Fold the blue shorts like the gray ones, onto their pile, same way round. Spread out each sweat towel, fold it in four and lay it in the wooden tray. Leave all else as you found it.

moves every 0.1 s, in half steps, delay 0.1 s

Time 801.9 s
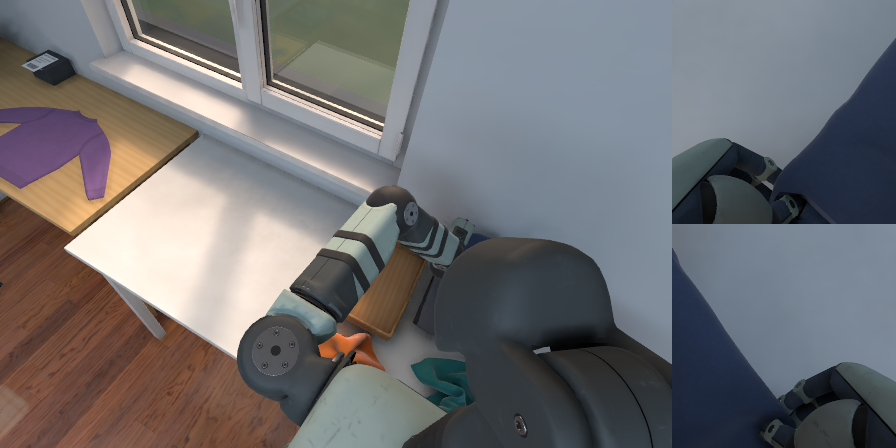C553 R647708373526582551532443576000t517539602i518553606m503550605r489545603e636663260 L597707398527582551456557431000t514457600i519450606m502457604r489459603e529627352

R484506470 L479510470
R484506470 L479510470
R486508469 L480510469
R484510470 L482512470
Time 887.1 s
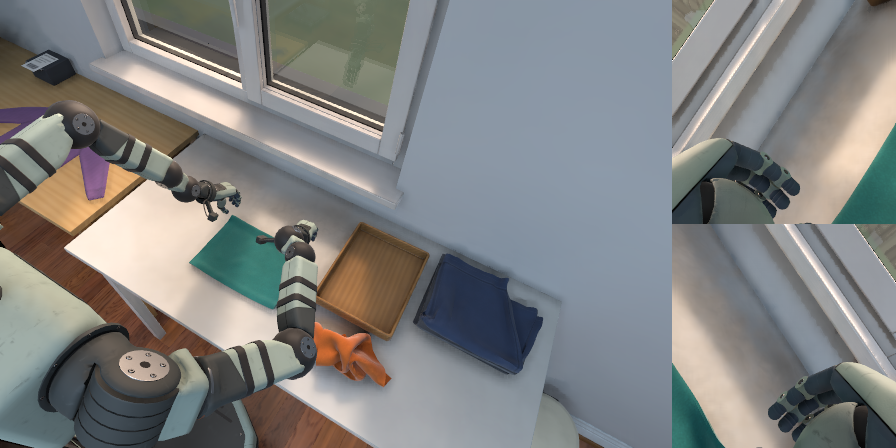C553 R489733409504600508532491594024t512521604i518558605m504558605r489558602e489681310 L435732436505600506434508426024t512479604i518442605m503443605r490442602e378627401

R483482500496466501500t500499500i500501500m500501500r500501500e517466520 L493482451499534504500t501501500i500499500m500499500r500499500
R482482501496466501500t500496500i500504500m500504500r500504500 L494484446499534504500t501505500i500496500m500496500r500496500
R480486500496468501500t500499500i500501500m500501500r500501500 L494486443496532504500t500502500i500499500m500499500r500499500
R477486503496468501500t500495500i500505500m500505500r500505500 L496488445496532504500t500505500i500496500m500496500r500496500
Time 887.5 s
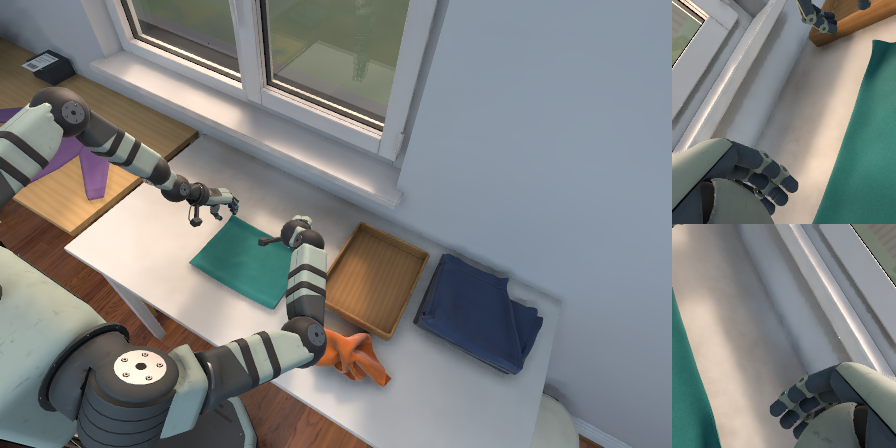C553 R486729409502600505507495600031t512518604i518561605m504561605r489561602e493674313 L434729426503600504417505445030t513482604i518439605m503439605r489439602e376621401

R479486504496468501500t500499500i500501500m500501500r500501500 L499488445497534503500t500501500i500499500m500499500r500499500
R477486506494466500500t501496500i500504500m500504500r500504500 L500488446497534503500t500504500i500496500m500495500r500496500
R476488504494466500500t501499500i500501500m500501500r500501500 L500488449496532504500t500501500i500499500m500499500r500499500
R476486504497468500500t500496500i500504500m500504500r500504500 L503488455497532503500t500505500i500496500m500496500r500496500
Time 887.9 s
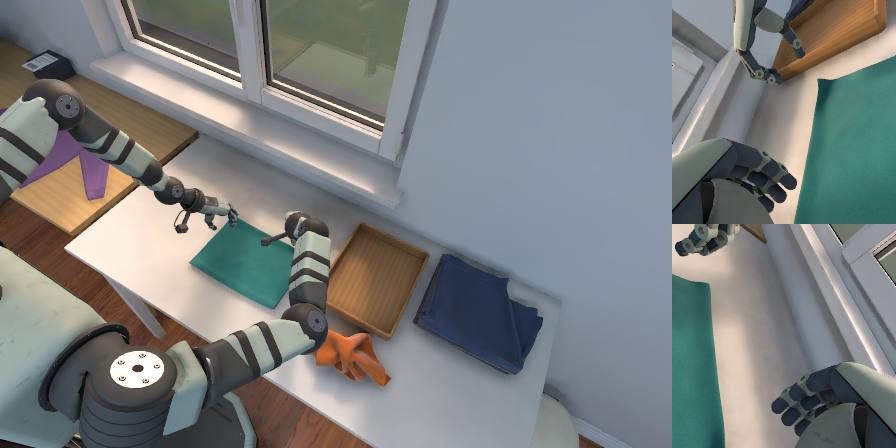C553 R481727410501600502482498598037t512515604i518564605m503564605r489565602e493669318 L433726414501600502406502467036t513485604i518436605m503436605r489436602e377616400

R476486504500468500500t500499500i500501500m500501500r500501500 L504486459499534501500t500501500i500499500m500499500r500499500
R475486506501466499500t500496500i500504500m500504500r500504500 L507486459499534501500t500504500i500496500m500496500r500496500
R475486506501466499500t500499500i500501500m500501500r500501500e480482534 L508486460500534500500t500501500i500499500m500499500r500499500
R472486509501466499500t500495500i500504500m500504500r500504500 L508488460500534500500t500504500i500496500m500496500r500496500
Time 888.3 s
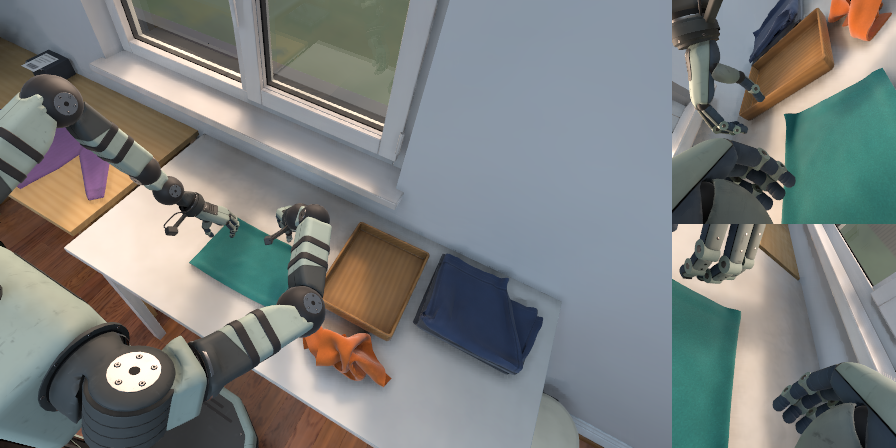C553 R476724412501600501458499591043t513512604i518567606m503567605r489567602e491664324 L434724405500600500400500491042t512488604i518433605m503433605r489433602e378613398

R470486510501468499500t500499500i500501500m500501500r500501500 L510490462499532501500t500501500i500499500m500499500r500499500
R470488510500468497500t500496500i500504500m500504500r500504500 L513488462499532501500t500504500i500496500m500496500r500496500
R467488510500466497500t500499500i500501500m500501500r500501500 L514488460500534500500t500501500i499499500m500499500r500499500
R465488510501466499500t500495500i500504500m500504500r500504500 L517488460499534499500t500504500i499496500m500496500r500496500
